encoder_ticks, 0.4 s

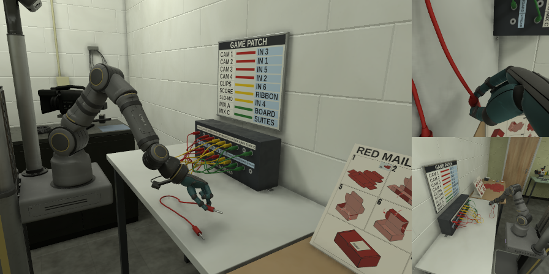R joints 37 31 -24 113 -68 -33 0, 383 -405 53, 12 -63 -77, 98 21 -1, 0, tips 9 31 103, 18 50 105, 6 37 57. Torso joints 535. Base. Camera -21 -1065 459, 50 83 -24, 86 -51 1
2464,2400,1772,3331,1279,1674,2053,0,9,31,103,18,50,105,6,37,57,535,0,0,2048

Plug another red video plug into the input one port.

2397,2215,1785,3412,907,1604,2276,0,18,48,96,16,33,98,6,37,53,535,0,0,2048
